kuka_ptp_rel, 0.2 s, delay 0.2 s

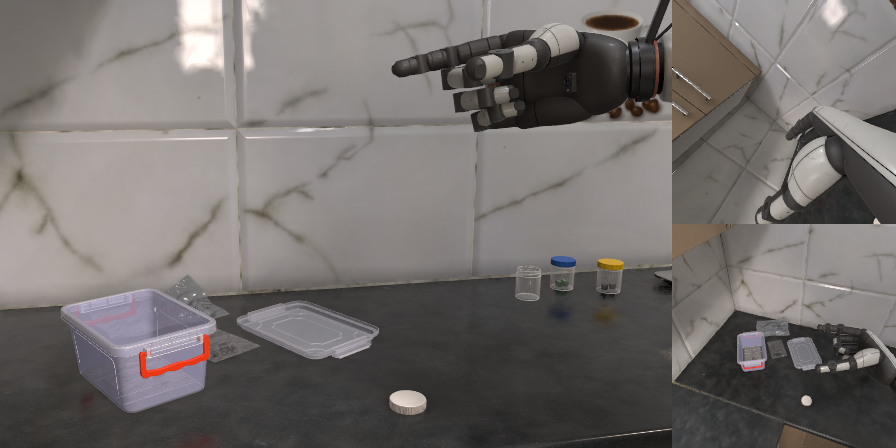R joints -10 -30 147 88 64 -51, 385 320 400, -16 98 -11, 99 16 1, 92, tips 22 -12 176, 21 140 178, 9 62 106, -14 57 94, -30 55 85. Torso joints 502. Camera -310 578 395, 96 -20 -22, -21 -98 0

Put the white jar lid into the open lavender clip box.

PTP_REL {A1 -0.91, A2 0.93, A3 -0.47, A4 -1.79, A5 -2.42, A6 -9.61}
GRIP(63.1)
SET_thumb({thumb_x 0.1, thumb_y 7.8, thumb_z 0.1})
SET_index({index_x 0.2, index_y -8.9, index_z 0.0})
